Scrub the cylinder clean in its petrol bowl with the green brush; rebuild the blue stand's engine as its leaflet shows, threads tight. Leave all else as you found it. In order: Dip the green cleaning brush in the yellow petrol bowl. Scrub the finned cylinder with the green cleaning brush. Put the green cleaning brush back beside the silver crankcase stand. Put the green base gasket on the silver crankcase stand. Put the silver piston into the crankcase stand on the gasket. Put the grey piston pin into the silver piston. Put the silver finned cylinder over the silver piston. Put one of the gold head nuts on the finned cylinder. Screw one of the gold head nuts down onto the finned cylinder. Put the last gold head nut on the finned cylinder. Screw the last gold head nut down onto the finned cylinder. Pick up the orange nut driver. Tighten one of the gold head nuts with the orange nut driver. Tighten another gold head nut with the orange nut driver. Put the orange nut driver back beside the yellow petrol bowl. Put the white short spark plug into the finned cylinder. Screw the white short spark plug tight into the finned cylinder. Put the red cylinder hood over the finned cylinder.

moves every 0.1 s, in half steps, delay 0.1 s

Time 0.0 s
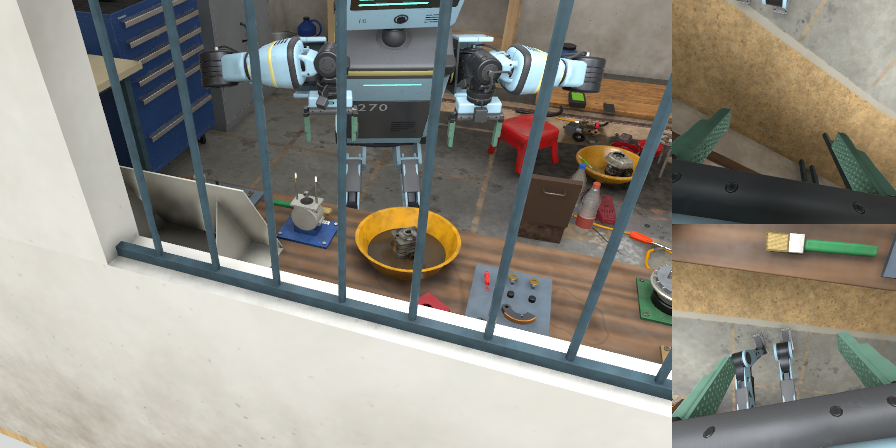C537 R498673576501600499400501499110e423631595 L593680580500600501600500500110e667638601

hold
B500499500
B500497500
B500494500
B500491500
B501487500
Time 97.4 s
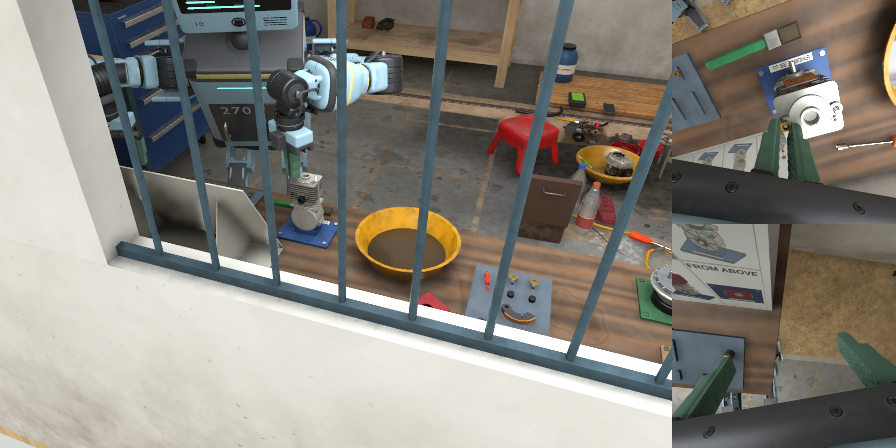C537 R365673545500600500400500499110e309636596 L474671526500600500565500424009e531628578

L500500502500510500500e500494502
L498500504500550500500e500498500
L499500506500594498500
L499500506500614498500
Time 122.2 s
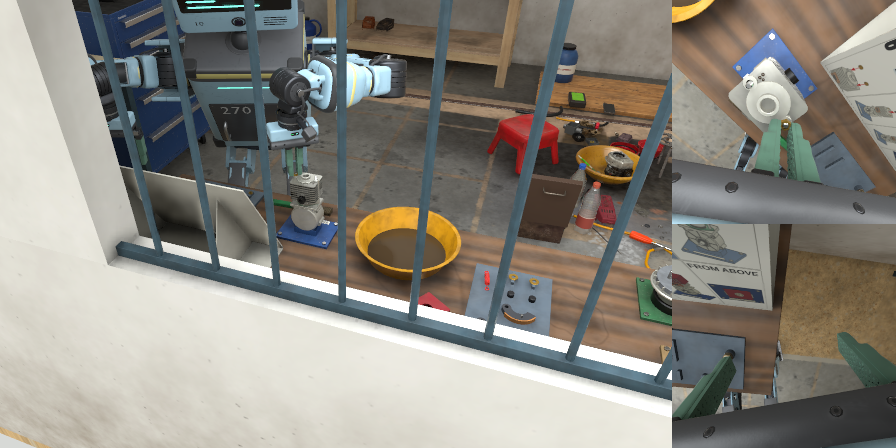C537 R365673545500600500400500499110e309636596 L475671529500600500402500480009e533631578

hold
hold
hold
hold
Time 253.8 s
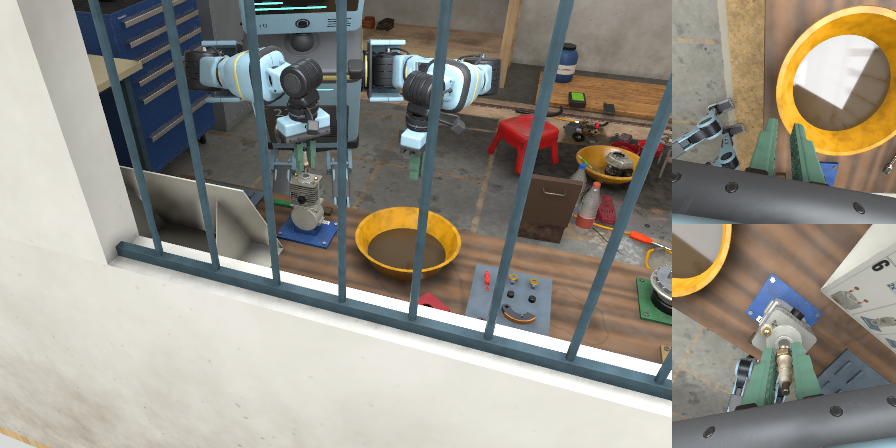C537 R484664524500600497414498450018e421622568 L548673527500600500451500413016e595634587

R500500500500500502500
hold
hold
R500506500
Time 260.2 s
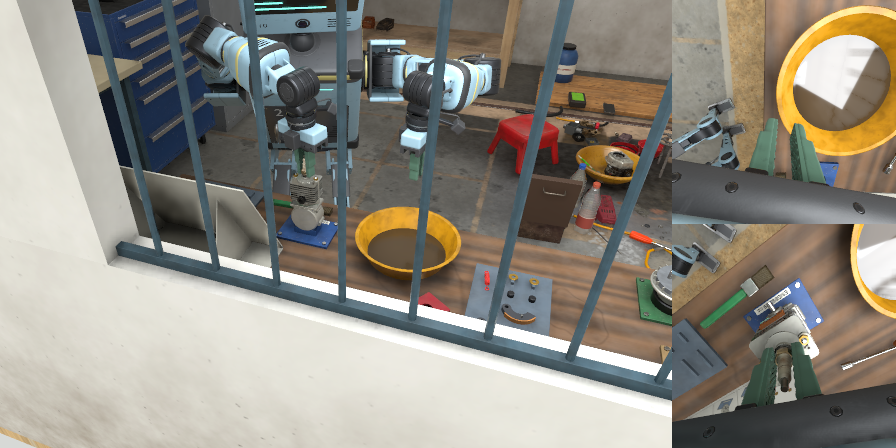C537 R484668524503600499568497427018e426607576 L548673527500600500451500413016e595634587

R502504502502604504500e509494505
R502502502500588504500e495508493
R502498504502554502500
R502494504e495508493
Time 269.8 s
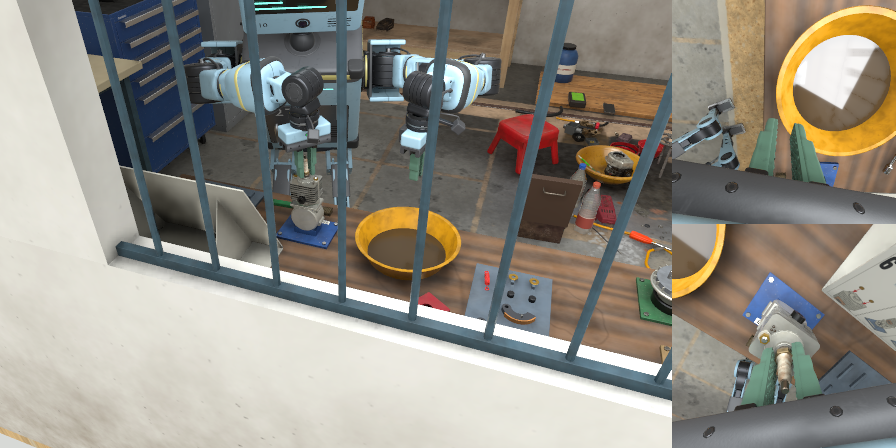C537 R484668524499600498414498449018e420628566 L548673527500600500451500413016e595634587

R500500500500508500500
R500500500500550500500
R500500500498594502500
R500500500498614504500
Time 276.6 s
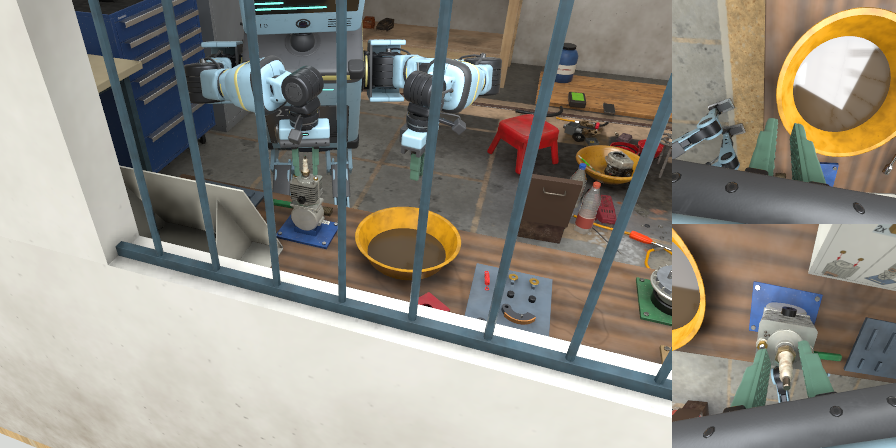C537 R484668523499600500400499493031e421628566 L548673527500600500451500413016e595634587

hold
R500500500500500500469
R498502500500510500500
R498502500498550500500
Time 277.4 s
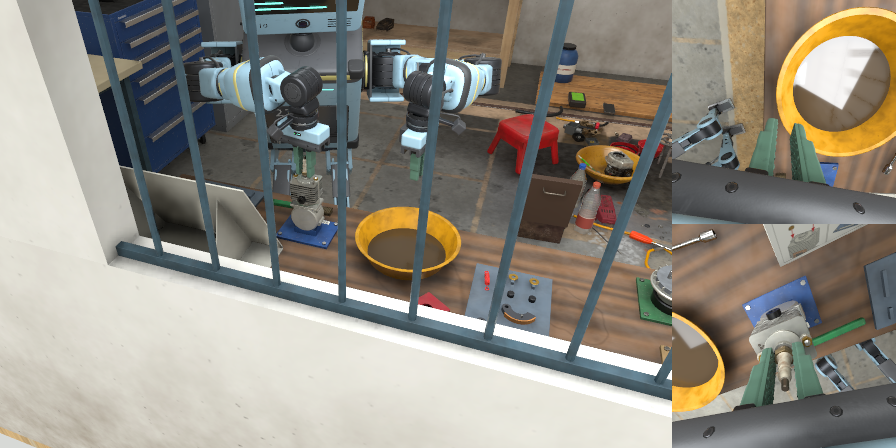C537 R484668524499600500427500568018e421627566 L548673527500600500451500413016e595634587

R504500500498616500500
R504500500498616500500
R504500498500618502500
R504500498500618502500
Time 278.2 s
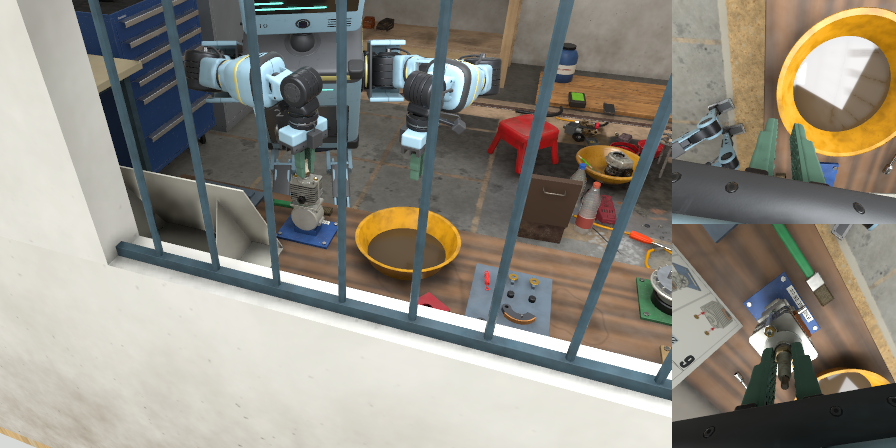C537 R484668524500600500575500567018e421622568 L548673527500600500451500413016e595634587

R504500498498618502500
R504500498498620502500
R504500498498618502500e509478509
R504500498498616504500
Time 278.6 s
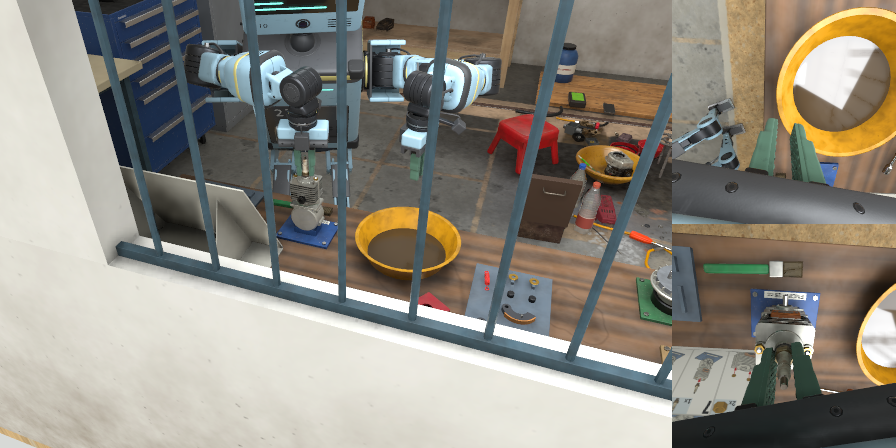C537 R484668524501600500596499473018e421618569 L548673527500600500451500413016e595634587

R504500498498614504500
R504500498500590502500
R504500498500558502511
R504500498500530502500
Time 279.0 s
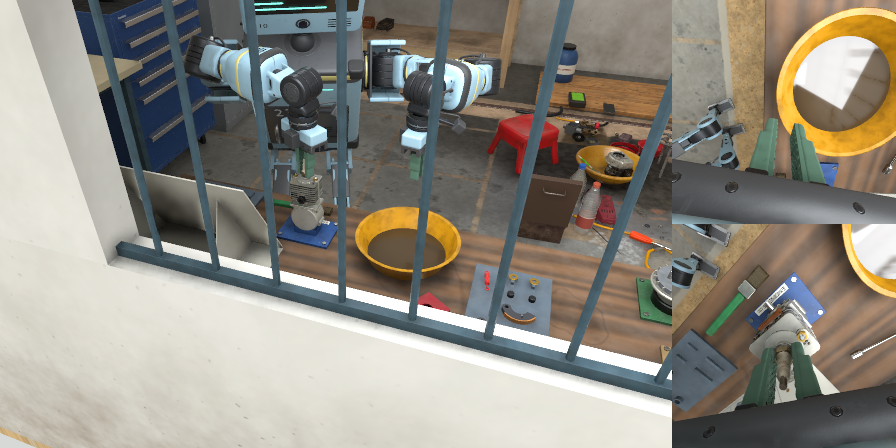C537 R484668524500600500562500422018e422616571 L548673527500600500451500413016e595634587

hold
hold
R498500500500492500500
R498500500500450498500
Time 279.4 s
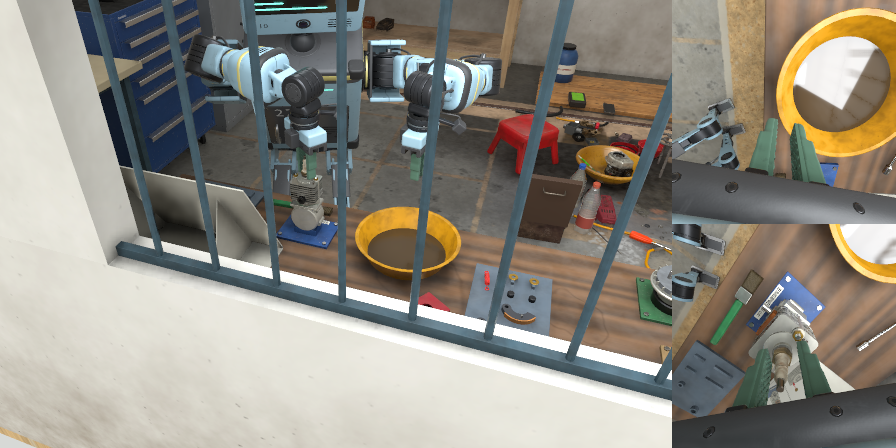C537 R484668523500600500557500418029e423615571 L548673527500600500451500413016e595634587

R500500500500406498500
R500500500500386498500
R500500500500382498500
R500500500500384498500e497510494
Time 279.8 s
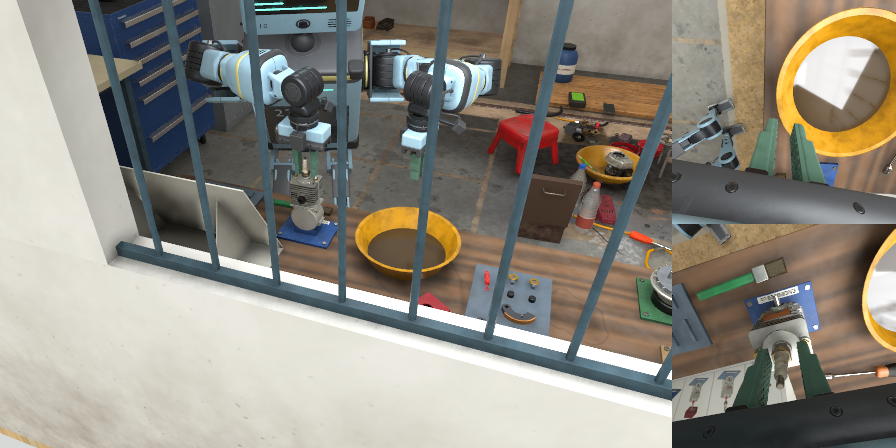C537 R484668523500600499598500483029e422619569 L548673527500600500451500413016e595634587

R500500500500382498500
R500500500500384498500
R500500500502384498500
R498500498500382498500
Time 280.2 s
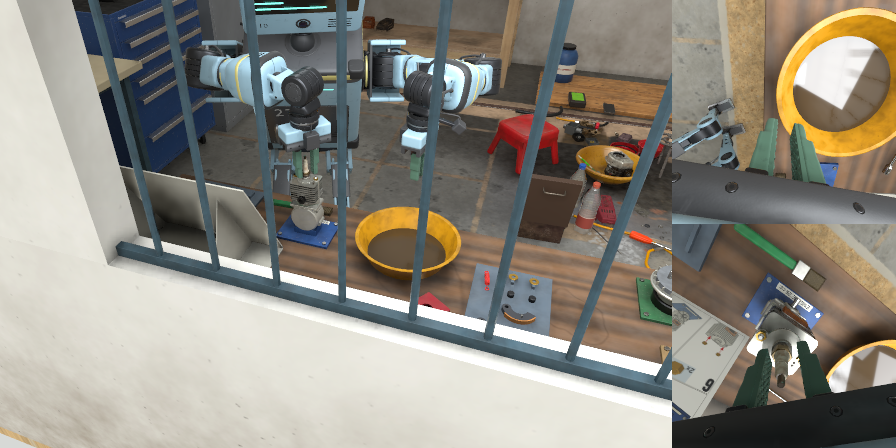C537 R484668524500600500576500565029e421622568 L548673527500600500451500413016e595634587

R498500498500380498500
R498500500500384498500
R502500500500384498500e500506498
R500500500500384498500
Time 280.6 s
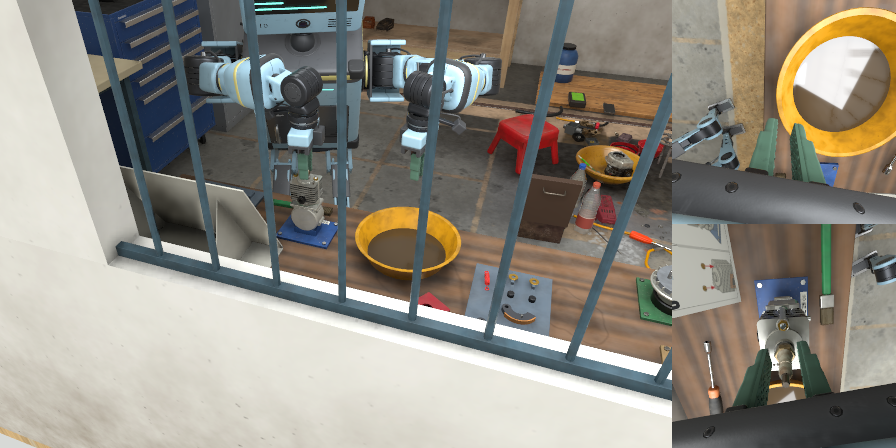C537 R484668523500600499507501600029e420624567 L548673527500600500451500413016e595634587

R500500500502384498500
R500500500502382500500
R500500500500382498500
R500500500500384498500
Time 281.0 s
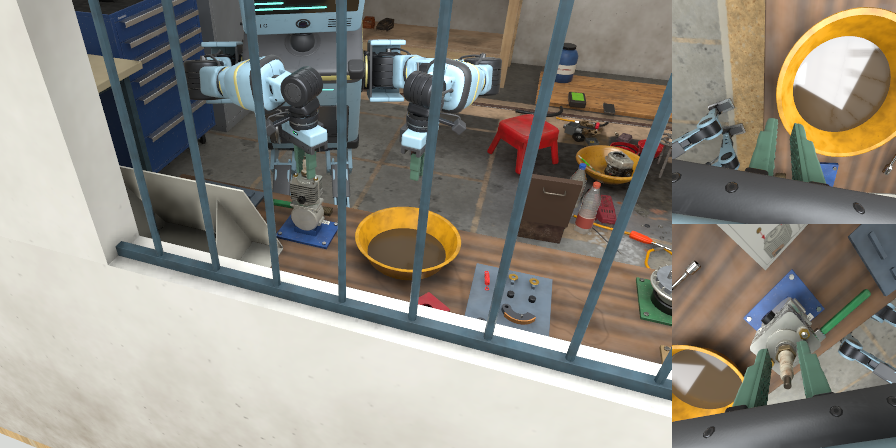C537 R484668523500600500427500569029e421626566 L548673527500600500451500413016e595634587

R500500500500388498500
R500500500500410498500
R500500500500440500471
R500500500500470500500
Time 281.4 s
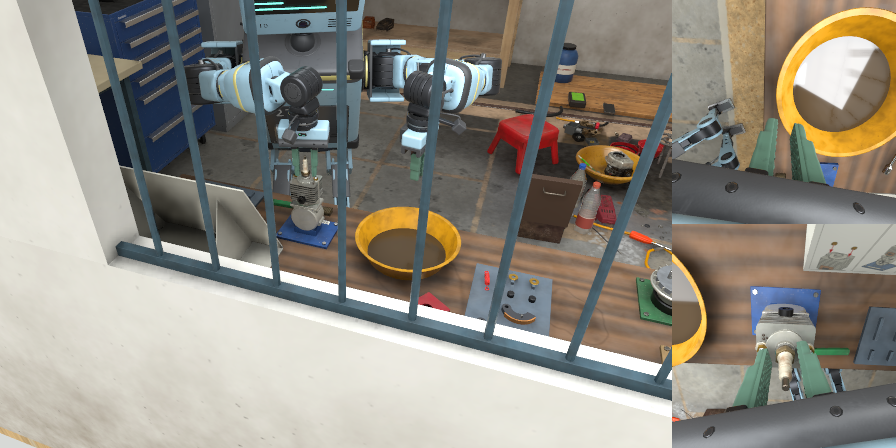C537 R484668523500600499400500497029e420629565 L548673527500600500451500413016e595634587

hold
hold
hold
hold
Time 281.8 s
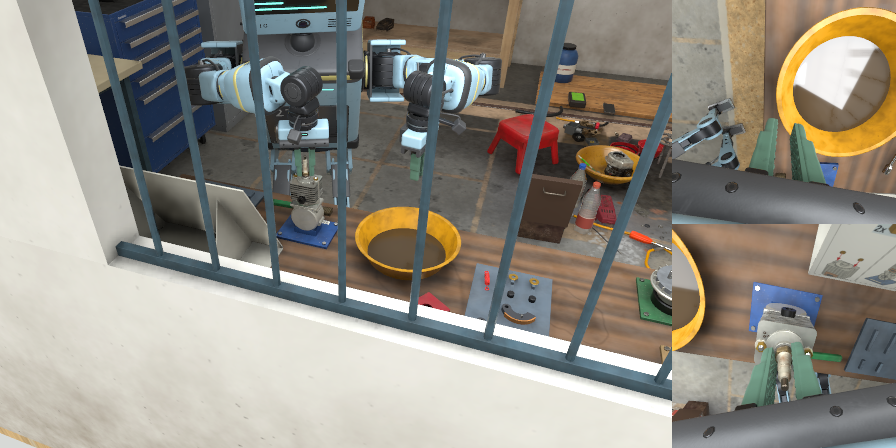C537 R484668523500600499400500493018e420629565 L548673527500600500451500413016e595634587

R502500500500550500500e502490502
R502500500500600502500
R502500500500616502500
R502500500500616502500
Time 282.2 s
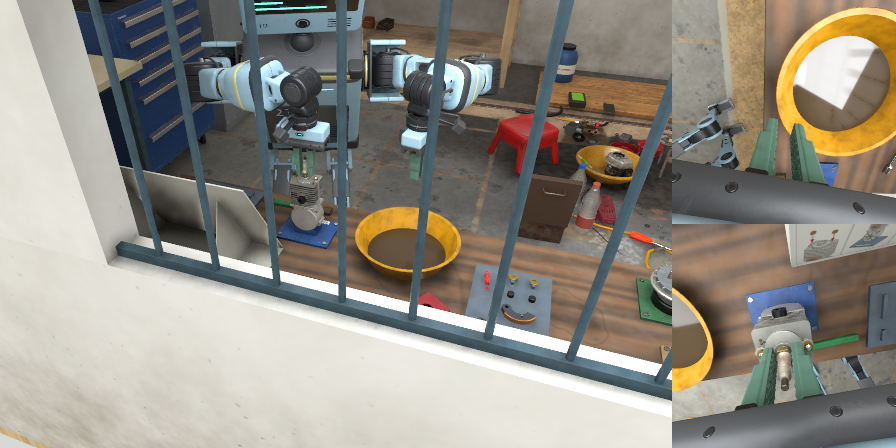C537 R484668523500600500413500549018e420627566 L548673527500600500451500413016e595634587

R502500500498618502500
R504500500498618502500
R504500500500618502500e505484505
R504500500500618502500
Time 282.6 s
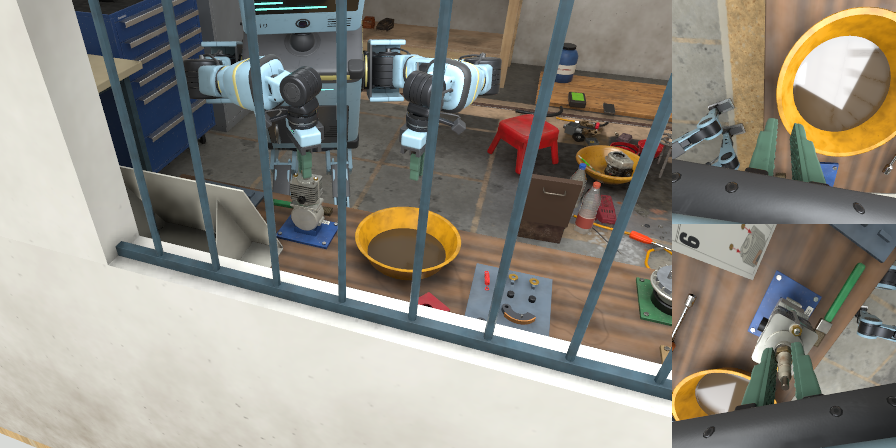C537 R484668524500600499473501596018e420626566 L548673527500600500451500413016e595634587

R506500499500618502500
R506500497500618502500
R506500497498618502500
R506500497498618502500
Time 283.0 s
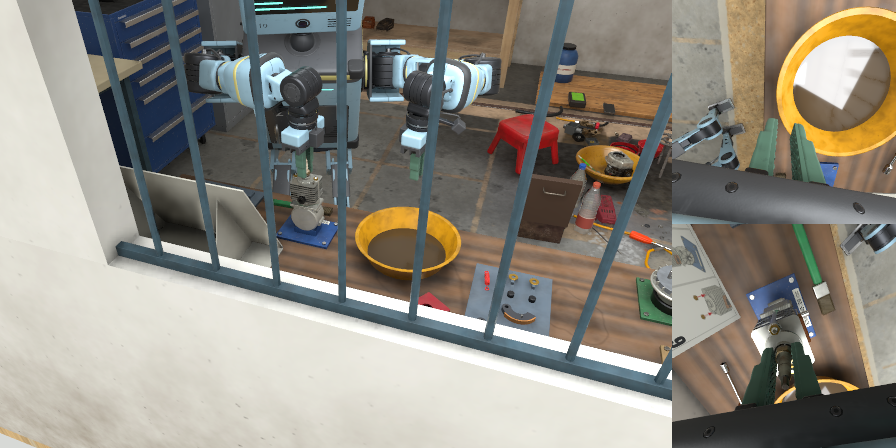C537 R484668524499600500558500582018e421623567 L548673527500600500451500413016e595634587

R506500497498618502500e505480509
R506500497498618502500
R505500495498618502500
R504500496498618502500
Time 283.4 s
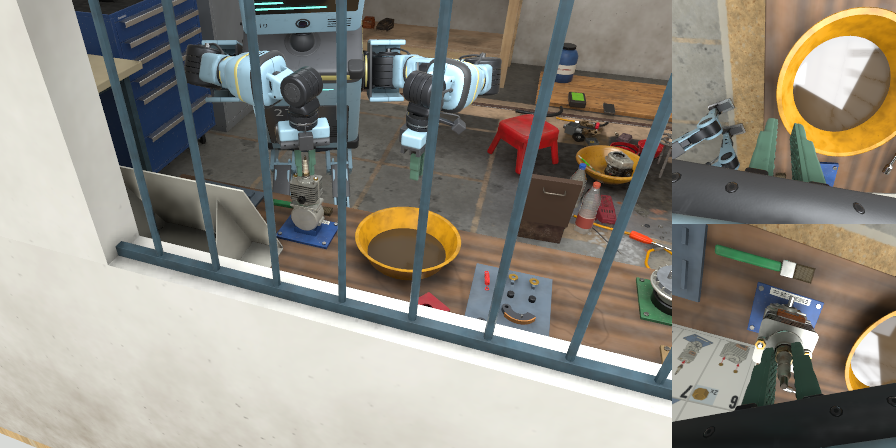C537 R484668524500600500600500507018e421620569 L548673527500600500451500413016e595634587

R504500496498620502500
R504500498498614502500
R504500498498588502500
R504500498498562502511
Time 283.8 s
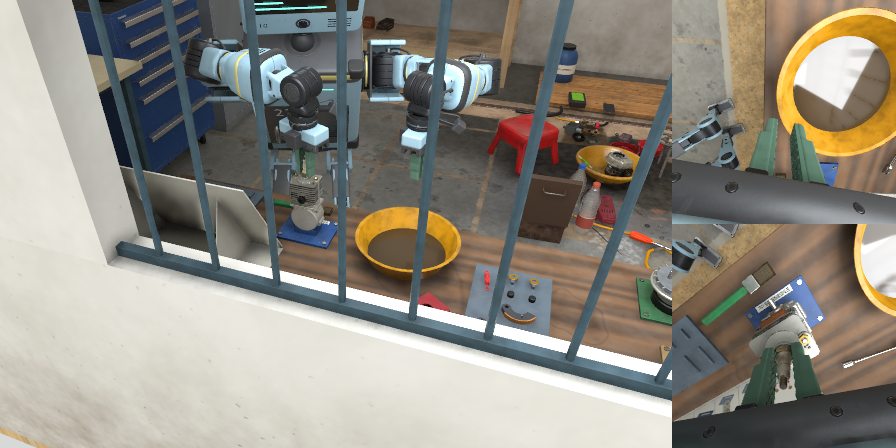C537 R484668524500600500567500425018e422616570 L548673527500600500451500413016e595634587

R504500498498532502500
R502502500500510502500
R498500500
R498500500500492500500
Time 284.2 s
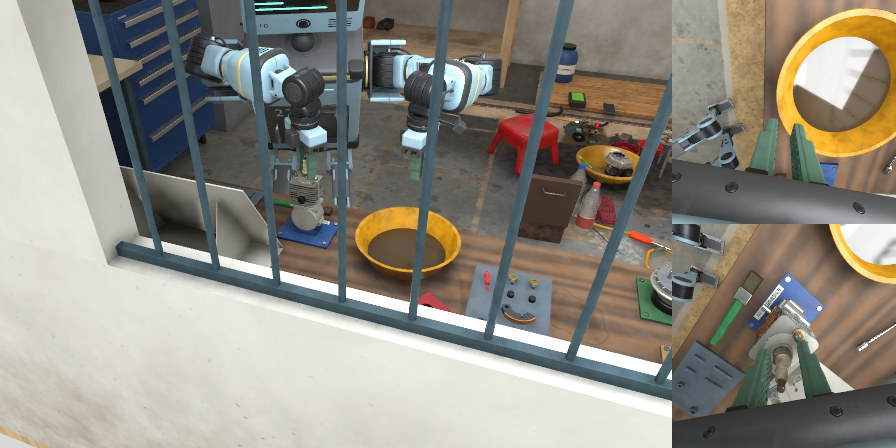C537 R484668524500600499555500417029e423616571 L548673527500600500451500413016e595634587

R500500500500450498500
R500500500500406498500e496506496
R498500498500386498500
R498500500500384498500
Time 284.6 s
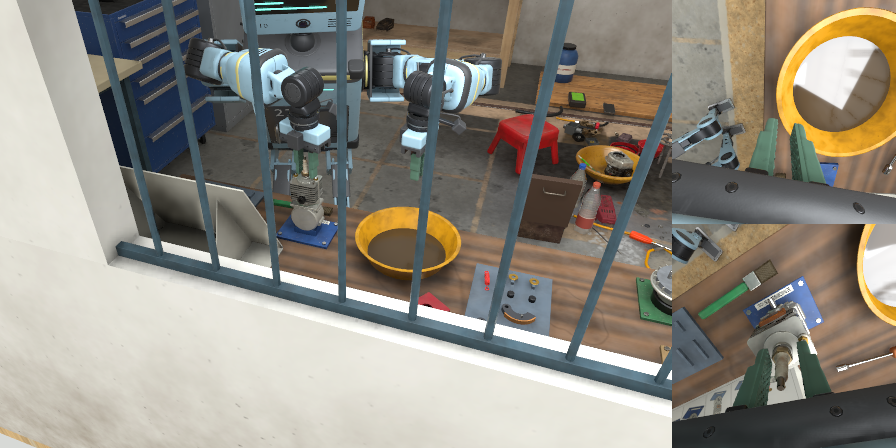C537 R484668524500600499592500462029e422617570 L548673527500600500451500413016e595634587

R500502498500384498500
R500500498500384498500
R500500500500382498500
R498500500500384498500
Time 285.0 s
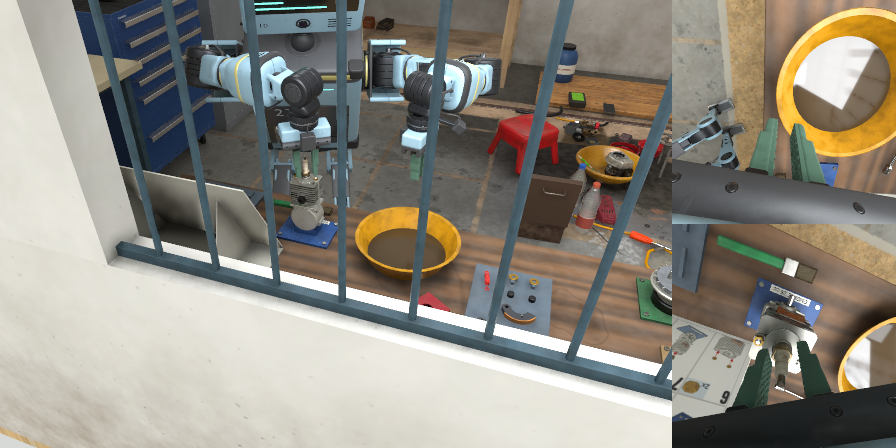C537 R484668523500600499593500537029e421620568 L548673527500600500451500413016e595634587

R498500500500398500500
R500500500500416500471
R502500500500450500500
hold
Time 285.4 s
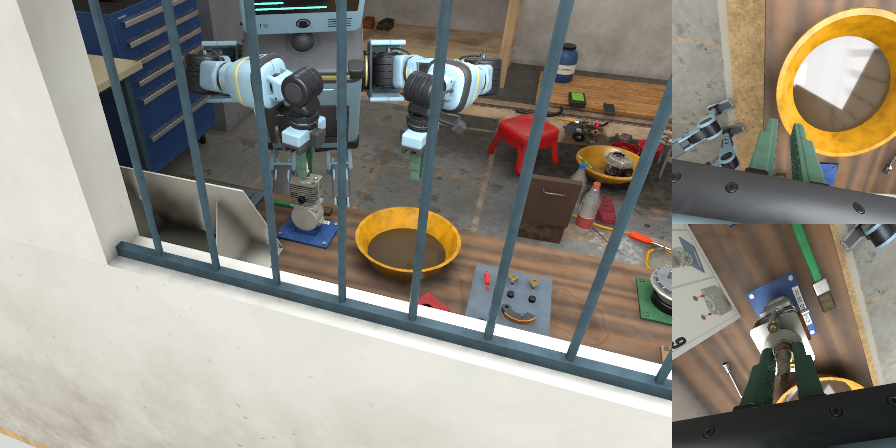C537 R484668524499600499547501588018e421623567 L548673527500600500451500413016e595634587

hold
R500500500500508500500
R500500500500550500500e500488504
R500500500500594500500
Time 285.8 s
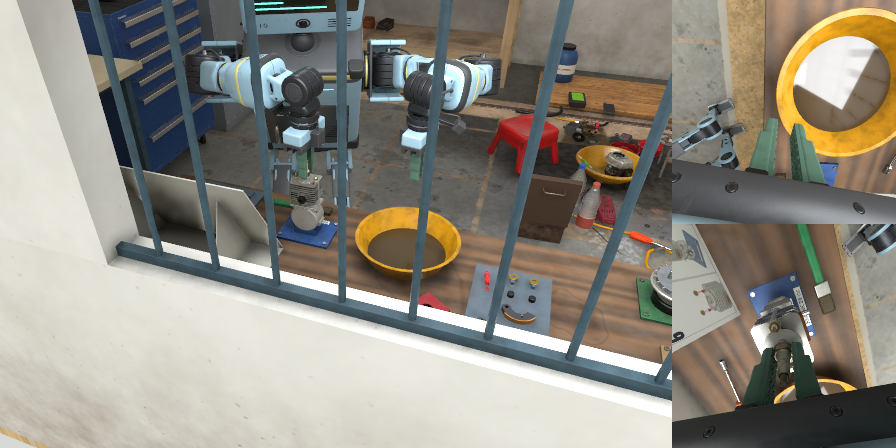C537 R484668524500600499558501582018e421623567 L548673527500600500451500413016e595634587

R500500500500614502500
R502500500500616502500
R502500502500616502500
R502500502500618502500
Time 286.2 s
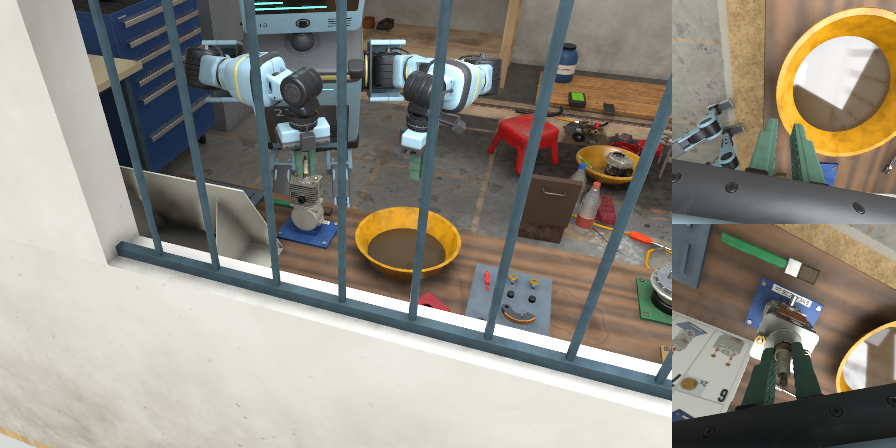C537 R484668523500600499598500519018e421621568 L548673527500600500451500413016e595634587

R504500502500618504500e509480511
R504500502500614504500
R504500502500600502500
R506500501500578502500
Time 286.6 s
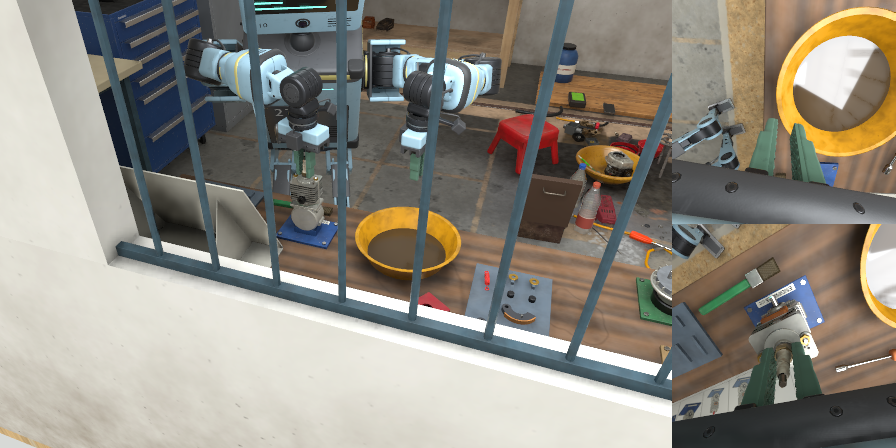C537 R484668523500600500579500439019e422617570 L548673527500600500451500413016e595634587

R504500500500548500500
R504500498500518500500
hold
hold
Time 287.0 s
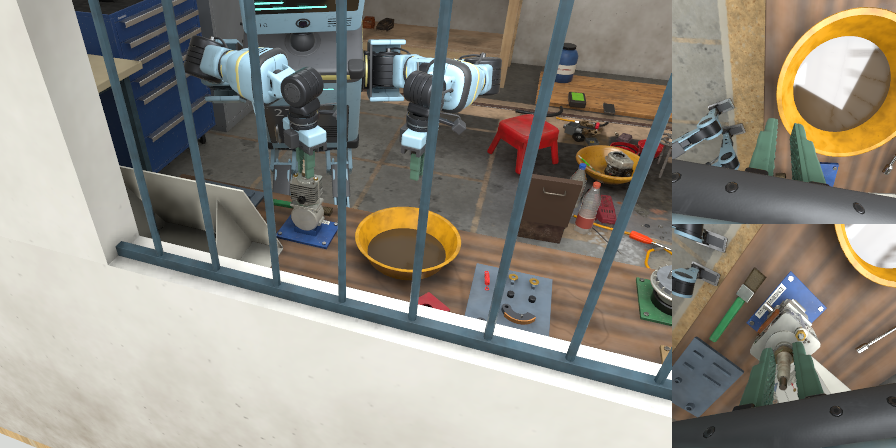C537 R484668524500600500559500419020e423616571 L548673527500600500451500413016e595634587

R502500498498502500510
hold
hold
hold
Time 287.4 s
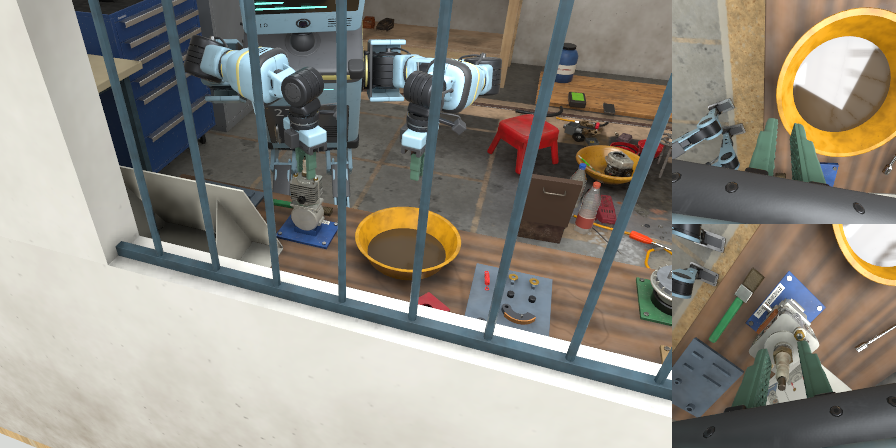C537 R484668523500600499558500418030e423615571 L548673527500600500451500413016e595634587

hold
hold
hold
R500476500
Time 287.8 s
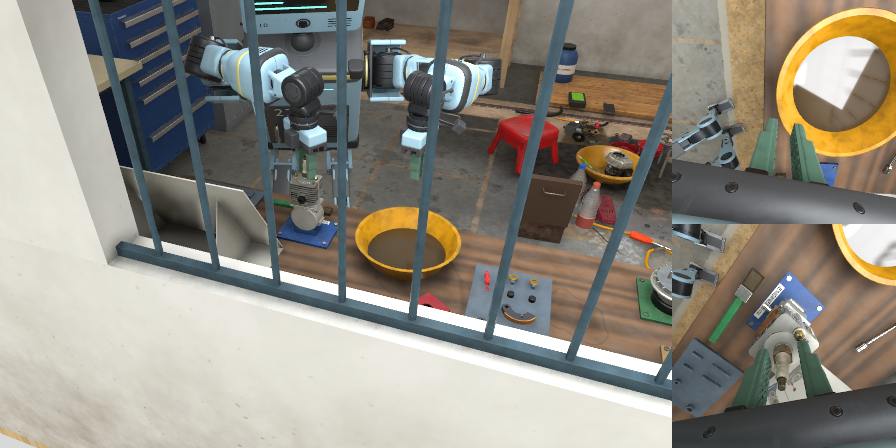C537 R484668523500600499558499418030e423616571 L548673527500600500451500413016e595634587

R500450500
R500436500
R500436500
R500440500
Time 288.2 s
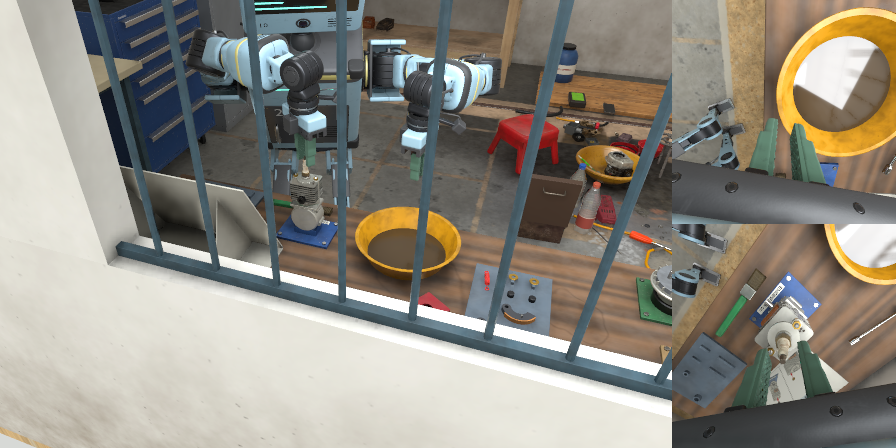C537 R484658523500600499558499418030e424613572 L548673527500600500451500413016e595634587

R500450500502500500500
R500472500
hold
R500500500
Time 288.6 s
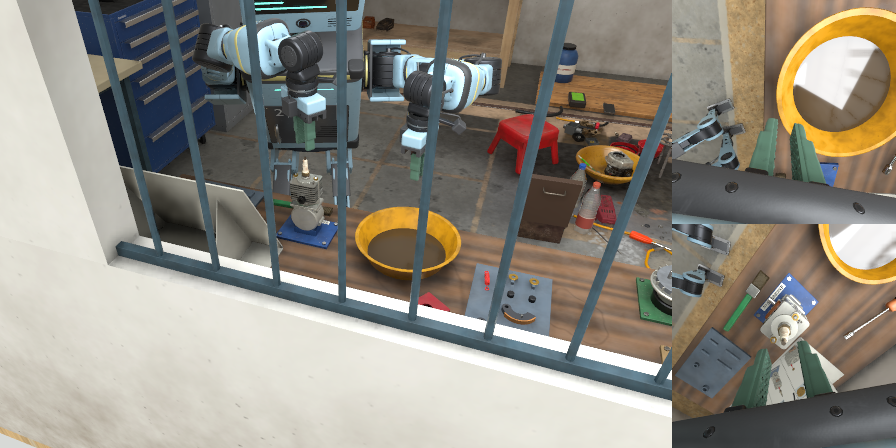C537 R484649524500600500558500418030e428610574 L548673527500600500451500413016e595634587

hold
hold
hold
B501501500
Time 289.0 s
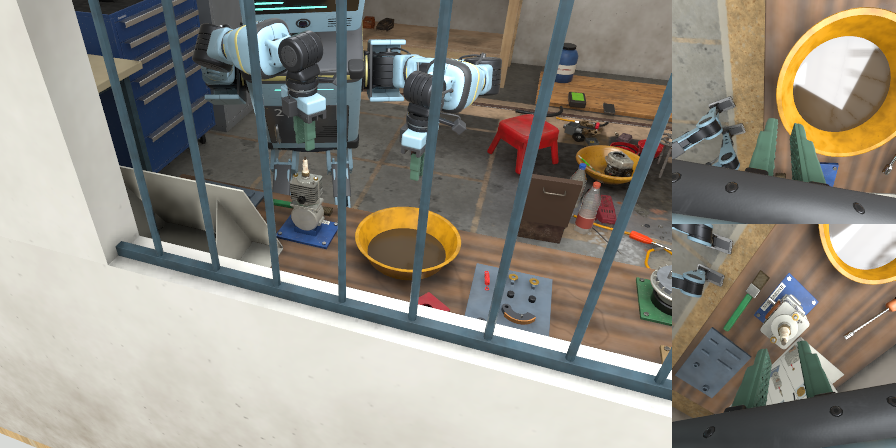C537 R484649524500600500558500418030e428610574 L548673527500600500451500413016e595634587

B506505500
B512511500
B518517500
B523522500
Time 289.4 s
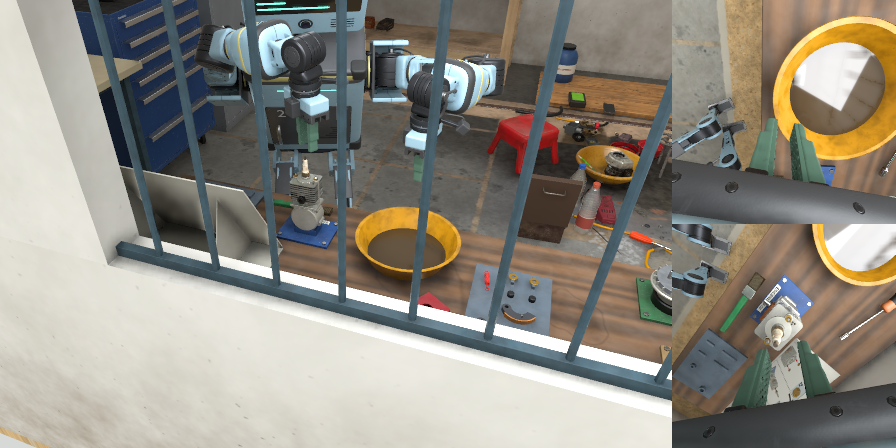C537 R488649519500600499558500418030e432610570 L552673523500600500451500413016e599634583

B528526500
B532530500
B534533500
B536534500
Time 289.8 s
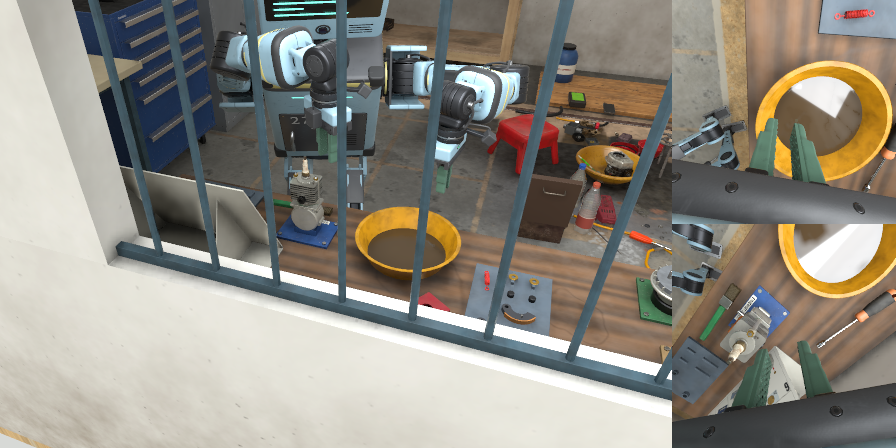C537 R501649506500600500558500418030e446610557 L565673509500600500451500413016e612634570

B538535500
B538535500
B536534500
B534532501
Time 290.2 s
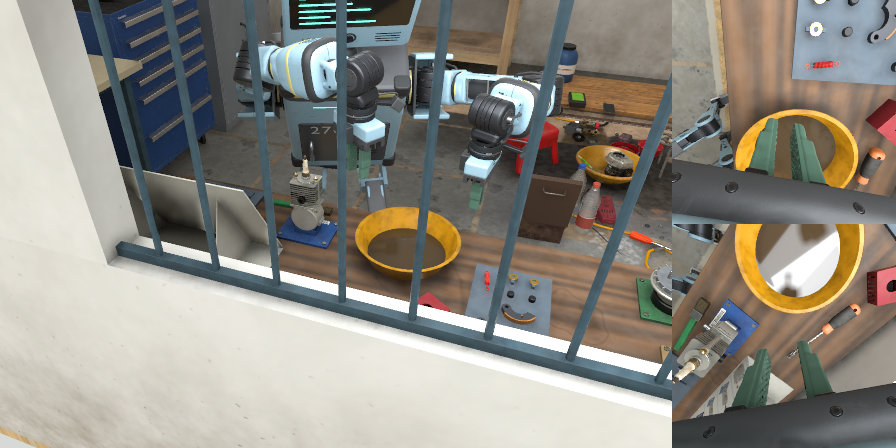C537 R515649491500600500558500418030e457610544 L579673495500600500451500413016e624634557

B530529501
B526525500
B521520500
B516515500
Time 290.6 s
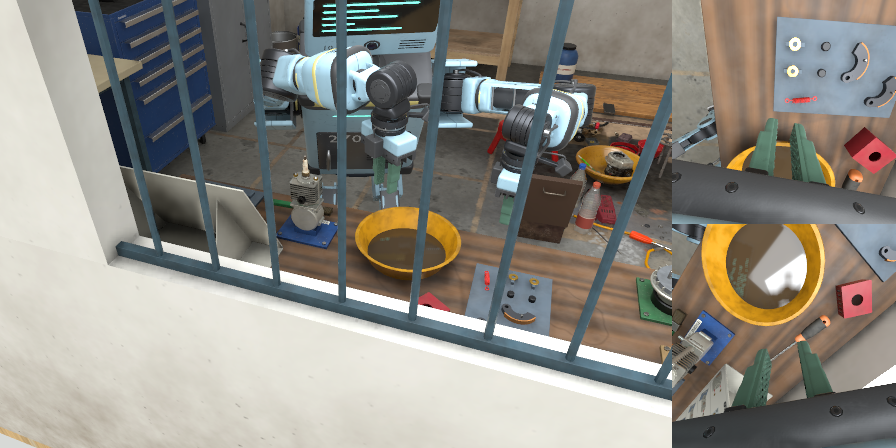C537 R529649477499600500558500418030e473610529 L593673481500600500451500413016e640634542

B510509500
B504504500
hold
hold
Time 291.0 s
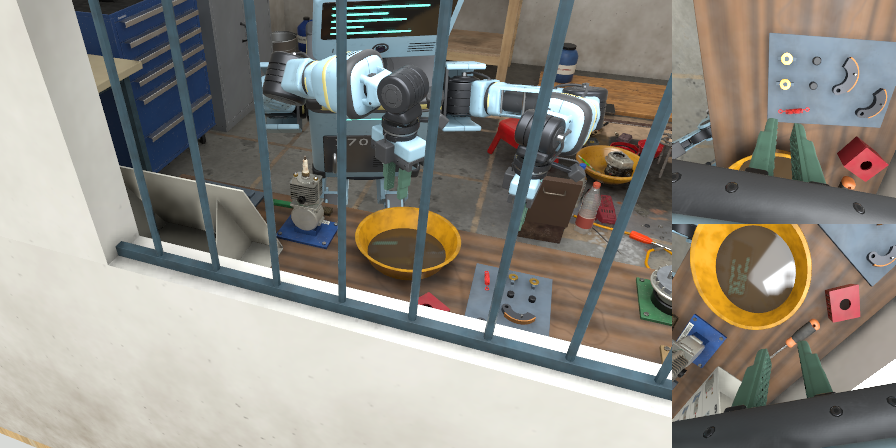C537 R532649475500600500558500418030e476610526 L596673478500600500451500413016e642634539

hold
hold
R485502506 L480506486500488502540
R463502514 L459512473500474502540
